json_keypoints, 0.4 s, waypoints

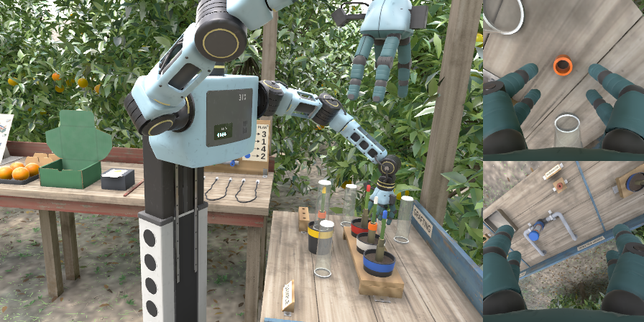R 557 -173 555, 0 0 -100, 0 100 0, 112, tips 19 -66 131, 19 66 131, -19 66 131, -19 -66 131. L 385 553 37, -8 3 -100, 39 92 0, 58, tips 19 37 131, 19 -37 131, -19 -38 132, -19 39 132. Base. Camera 744 -789 592, -58 78 -25, 80 60 3
{"right": {"points": [557.2, -172.9, 675.2, 557.1, -238.9, 555.3, 557.0, -107.2, 555.1], "thumb": [18.6, -65.9, 131.1], "index": [18.6, 65.7, 131.2], "middle": [-18.6, 65.7, 131.2], "ring": [-18.6, -65.7, 131.2]}, "left": {"points": [395.4, 549.0, 156.3, 400.7, 588.7, 36.7, 370.3, 517.2, 36.9], "thumb": [18.7, 36.5, 131.2], "index": [18.6, -37.4, 131.2], "middle": [-18.6, -38.5, 131.6], "ring": [-18.6, 38.6, 131.6]}, "base": [0.0, 0.0, 0.000]}

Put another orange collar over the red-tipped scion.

{"right": {"points": [557.7, -172.8, 675.0, 557.4, -238.8, 555.1, 557.4, -107.1, 555.0]}, "left": {"points": [395.6, 548.6, 139.1, 397.4, 579.8, 19.6, 374.4, 525.8, 19.6], "thumb": [18.7, 25.6, 131.2], "index": [18.6, -26.7, 131.3], "middle": [-18.6, -28.2, 131.6], "ring": [-18.6, 28.4, 131.6]}, "base": [-0.1, -0.1, 0.000]}
